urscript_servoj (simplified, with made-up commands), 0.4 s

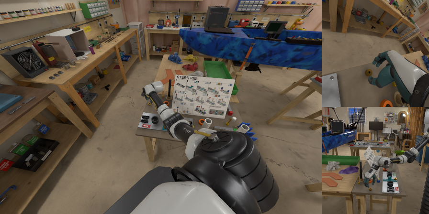R joints 38 20 57 20 -60 -6, 617 -422 916, 0 0 -100, 100 -10 0, 42, tips 15 18 124, 24 76 125, 6 75 126, -10 40 66, -22 39 60. Torso joints 444. Base. Head -41 47. Camera 53 -57 1546, 51 -45 -73, -66 -75 0
servoj([0.6606, 0.3576, 1.0033, 0.3444, -1.0454, -0.1101])
rq_move(143)
set_thumb([0.015, 0.018, 0.124])
set_index([0.024, 0.076, 0.125])
set_middle([0.006, 0.075, 0.126])
set_ring([-0.010, 0.040, 0.066])
set_little([-0.022, 0.039, 0.060])
set_torso([0.444])
set_base([0.000, 0.000, 0.0000])
set_head([-0.7205, 0.8170])

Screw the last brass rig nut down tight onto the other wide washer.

servoj([0.6864, 0.3386, 0.8614, 0.3483, -0.9336, -0.1534])
rq_move(144)
set_thumb([0.015, 0.019, 0.125])
set_index([0.023, 0.075, 0.126])
set_ring([-0.010, 0.040, 0.065])
set_base([0.000, 0.000, -0.0007])
set_head([-0.7175, 0.8176])
